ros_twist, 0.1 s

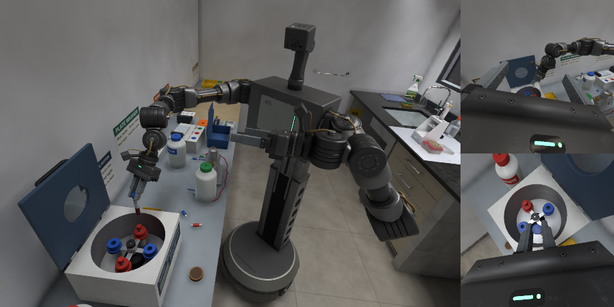R 750 -135 336, 57 15 -81, 25 -97 0, 18. L 547 158 643, 41 -91 -7, -87 -37 -32, 110. Base. Camera 961 503 940, -61 -57 -56, -71 70 7

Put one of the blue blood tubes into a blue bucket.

right_twist: {linear: {x: 0.047, y: 0.223, z: -0.089}, angular: {x: -0.05, y: 0.03, z: 0.38}}
right_gripper: {position: 0.015}
left_twist: {linear: {x: 0.000, y: 0.000, z: 0.000}, angular: {x: 0.00, y: 0.00, z: 0.00}}
left_gripper: {position: 0.110}
cmd_vel: {linear: {x: 0.000, y: 0.000}, angular: {z: 0.00}}
